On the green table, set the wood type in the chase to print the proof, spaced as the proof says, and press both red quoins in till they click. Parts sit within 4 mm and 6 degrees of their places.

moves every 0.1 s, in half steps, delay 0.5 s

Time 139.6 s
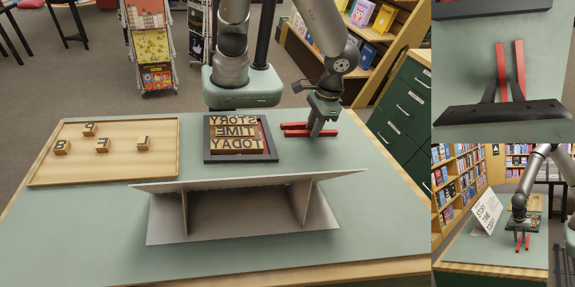C544 R578617385500600500495500600024e520496415

R500484500
R497468497
R472452489
R446446476
R418462465
R402484456
R394496453e448498516
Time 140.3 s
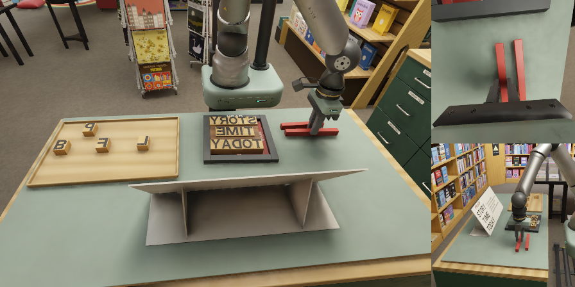C544 R578613385500600500496500600015e519494417

R392498454500500500500
R392500454
R395500455
R400500457
R410502462500502500500
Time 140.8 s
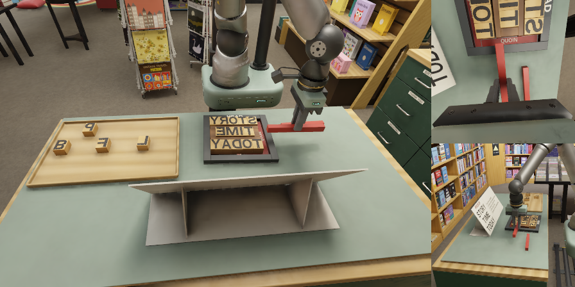C544 R555605375500600500496500600015e506490427

R433510470
R456516480
R479512491
R495506498
hold
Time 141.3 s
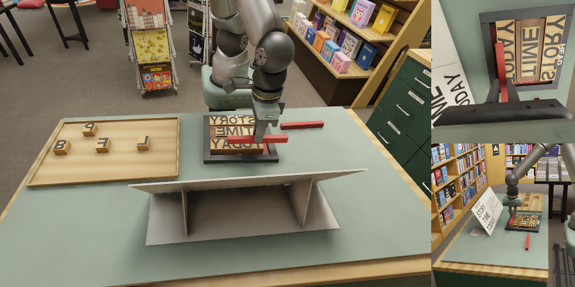C544 R527605363501600500496500600015e494492428

hold
R500500500
hold
hold
R500508500
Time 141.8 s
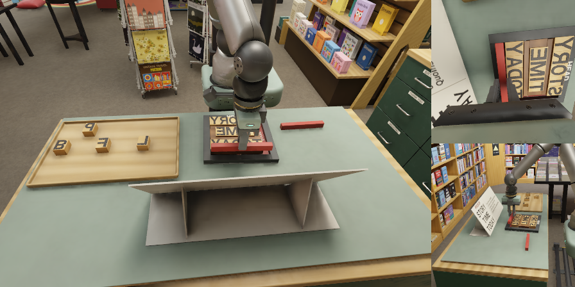C544 R521608360500600500496500600015e491494426

R501516502
R503516501
R501510502
R500506504
R500502511
R499500509e496498506
R500500504e494500502
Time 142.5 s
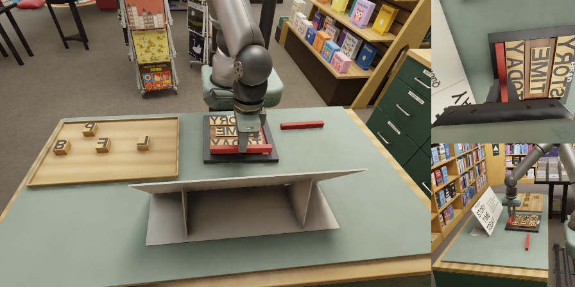C544 R521611360500600500496500600015e491495424

R498504501e497502497
R500506500e498504494
R499506498
R497504499
hold
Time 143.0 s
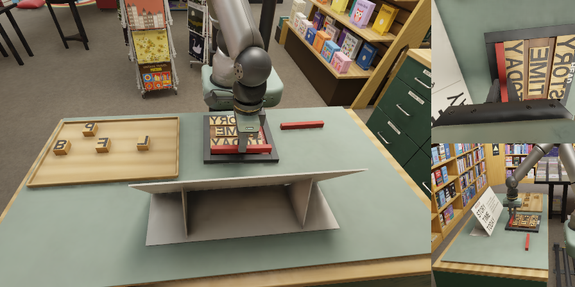C544 R521612362500600500496500600015e490495425

R500500500
hold
hold
R500500500500500500510
R500502500500500500506
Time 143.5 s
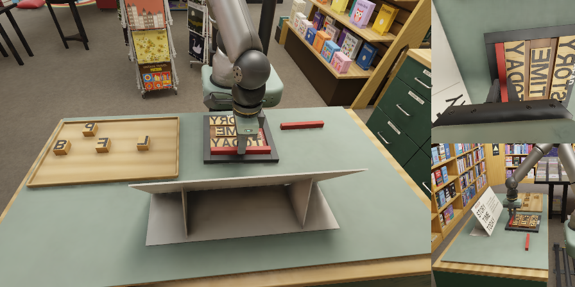C544 R521613362500600500496500600015e490496424

hold
R500500500
hold
R500496496
R501494491500500500479
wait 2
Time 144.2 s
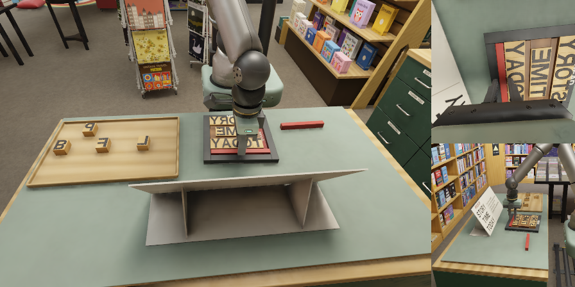C544 R521613362500600500496500600021e490496423

R500506500
R500512500
R500512500
R500512500
R500514500
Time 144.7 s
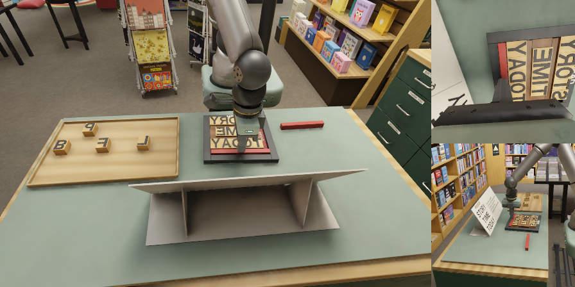C544 R521612361500600500496500600000e490496423

R500516500
R500518500
hold
hold
R500520500
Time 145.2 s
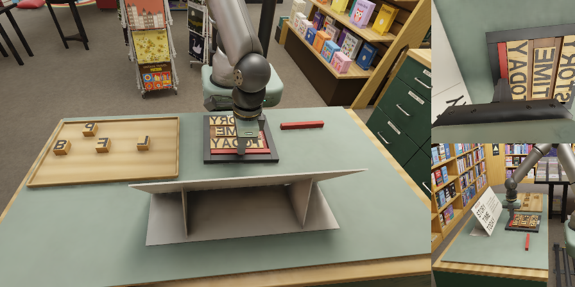C544 R521614360500600500496500600000e490497422

R500524500
R500528500
R500530500
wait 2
R500518500
R501504502
